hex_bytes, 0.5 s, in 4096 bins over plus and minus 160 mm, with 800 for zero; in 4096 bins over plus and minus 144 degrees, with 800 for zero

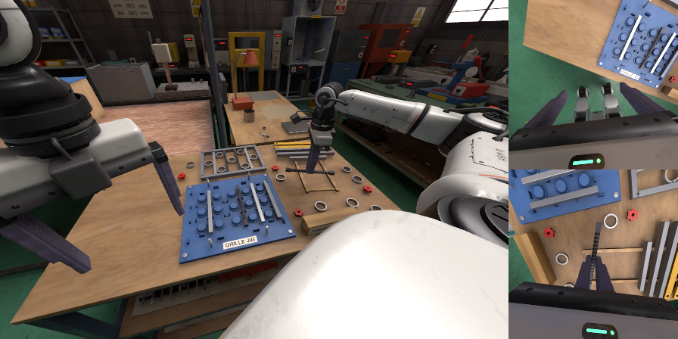R 207 395 490, 1 100 0, 12 0 99, 11. L -191 249 150, 0 100 0, 73 0 68, 128. Base. Head -43 39. Camera 1342, 0 63 78, 100 0 0

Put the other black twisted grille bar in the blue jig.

CC753E7F57FE805976FF6800800800800800800000800800800800800
